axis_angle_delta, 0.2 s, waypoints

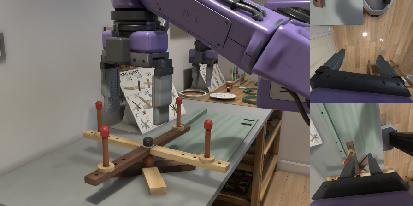R 384 -206 272, 1 0 -100, -100 9 -1, 39. L 260 500 354, 0 0 -100, -98 21 0, 94. Base. Camera 7 935 490, 43 -87 -24, -89 -45 0

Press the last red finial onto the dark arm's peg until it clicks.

right position: -1.7 -0.6 -0.1; rotation: -0.22 0.96 0.16 0.6
left position: 0.0 0.0 0.0
base: 0.0 0.0 0.0
